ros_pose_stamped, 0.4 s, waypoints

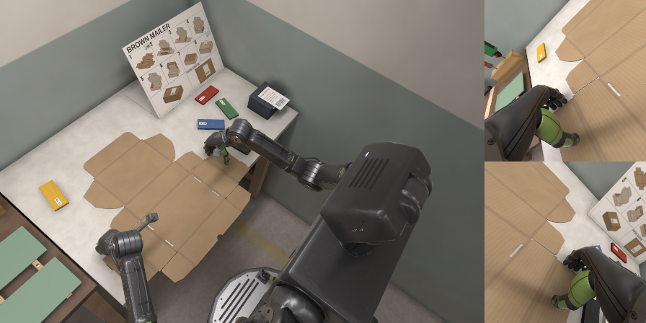R 516 -233 822, -17 -3 -98, 98 -1 -17, 66, tips 15 6 124, 21 87 126, 4 87 125, -12 88 122, -27 90 109. L 516 233 821, -16 3 -99, -99 -2 16, 66, tips 15 -6 125, 21 -88 126, 4 -87 125, -12 -88 122, -27 -90 109. Base. Camera 123 365 1883, 24 -50 -83, -80 -59 13
right_pose: {position: {x: 0.5161, y: -0.2334, z: 0.8220}, orientation: {x: -0.708, y: -0.701, z: 0.073, w: 0.050}}
right_gripper: {position: 0.0660}
right_thumb: {thumb_x: 0.0146, thumb_y: 0.0062, thumb_z: 0.1245}
right_index: {index_x: 0.0209, index_y: 0.0874, index_z: 0.1257}
right_middle: {middle_x: 0.0040, middle_y: 0.0871, middle_z: 0.1252}
right_ring: {ring_x: -0.0124, ring_y: 0.0881, ring_z: 0.1217}
right_little: {little_x: -0.0274, little_y: 0.0898, little_z: 0.1090}
left_pose: {position: {x: 0.5156, y: 0.2326, z: 0.8214}, orientation: {x: 0.710, y: -0.700, z: -0.067, w: 0.044}}
left_gripper: {position: 0.0662}
left_thumb: {thumb_x: 0.0153, thumb_y: -0.0063, thumb_z: 0.1249}
left_index: {index_x: 0.0208, index_y: -0.0878, index_z: 0.1257}
left_middle: {middle_x: 0.0041, middle_y: -0.0872, middle_z: 0.1251}
left_ring: {ring_x: -0.0124, ring_y: -0.0878, ring_z: 0.1217}
left_little: {little_x: -0.0274, little_y: -0.0898, little_z: 0.1090}
base: {forward: 0.0000, left: 0.0000, turn_left: 0.000}

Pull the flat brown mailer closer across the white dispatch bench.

right_pose: {position: {x: 0.4841, y: -0.2323, z: 0.8320}, orientation: {x: -0.704, y: -0.704, z: 0.077, w: 0.049}}
right_gripper: {position: 0.0661}
right_thumb: {thumb_x: 0.0147, thumb_y: 0.0061, thumb_z: 0.1245}
right_index: {index_x: 0.0207, index_y: 0.0852, index_z: 0.1260}
right_middle: {middle_x: 0.0040, middle_y: 0.0866, middle_z: 0.1254}
right_ring: {ring_x: -0.0125, ring_y: 0.0878, ring_z: 0.1217}
right_little: {little_x: -0.0277, little_y: 0.0902, little_z: 0.1090}
left_pose: {position: {x: 0.4826, y: 0.2266, z: 0.8314}, orientation: {x: 0.710, y: -0.699, z: -0.079, w: 0.048}}
left_gripper: {position: 0.0654}
left_thumb: {thumb_x: 0.0153, thumb_y: -0.0057, thumb_z: 0.1249}
left_index: {index_x: 0.0208, index_y: -0.0834, index_z: 0.1258}
left_middle: {middle_x: 0.0041, middle_y: -0.0871, middle_z: 0.1253}
left_ring: {ring_x: -0.0125, ring_y: -0.0876, ring_z: 0.1217}
left_little: {little_x: -0.0277, little_y: -0.0902, little_z: 0.1090}
base: {forward: 0.0000, left: -0.0003, turn_left: 0.000}
